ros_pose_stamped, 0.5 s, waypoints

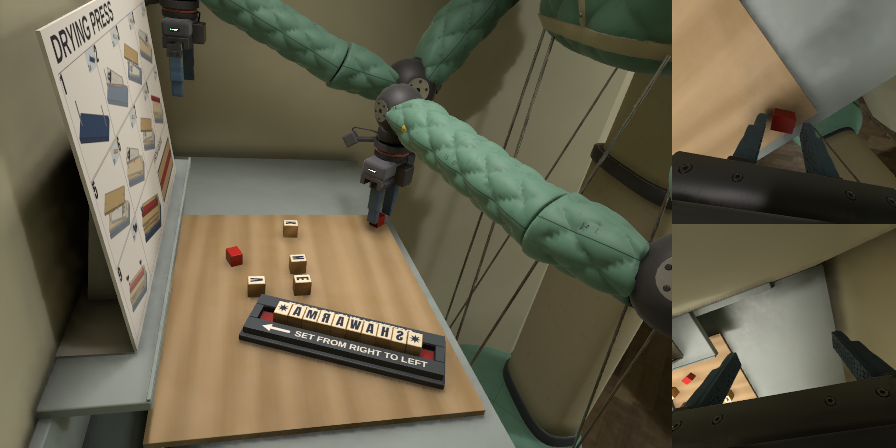R 852 -122 214, 0 0 -100, 0 -100 0, 110. L 452 60 40, 0 0 -100, -70 -72 0, 41. Camera 663 857 487, -13 -85 -51, -99 9 11
right_pose: {position: {x: 0.8520, y: -0.1222, z: 0.2144}, orientation: {x: 1.000, y: 0.000, z: -0.001, w: 0.001}}
right_gripper: {position: 0.1100}
left_pose: {position: {x: 0.4524, y: 0.0601, z: 0.0403}, orientation: {x: -0.927, y: 0.376, z: -0.001, w: 0.000}}
left_gripper: {position: 0.0409}

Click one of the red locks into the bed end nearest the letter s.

right_pose: {position: {x: 0.8521, y: -0.1224, z: 0.2144}, orientation: {x: 1.000, y: 0.000, z: 0.000, w: 0.001}}
left_pose: {position: {x: 0.4532, y: 0.0601, z: 0.0390}, orientation: {x: -0.927, y: 0.376, z: -0.001, w: 0.000}}
left_gripper: {position: 0.0027}
